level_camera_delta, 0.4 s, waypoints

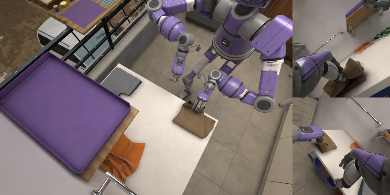R 175 798 494, -8 100 3, -25 1 -97, 40, tips 15 19 124, 21 74 125, 4 75 126, -13 75 121. L 292 885 323, -31 78 -54, 41 63 66, 2, tips 14 -37 127, 21 -54 126, 2 -54 127, -13 -48 122. Base. Camera 1739, -1 92 40, 100 1 0

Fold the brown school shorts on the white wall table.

R500500500500500500501t500500500i500500500m500501499 L504512506496500504498t503474491i499513495m502509496r500501500 B501500500
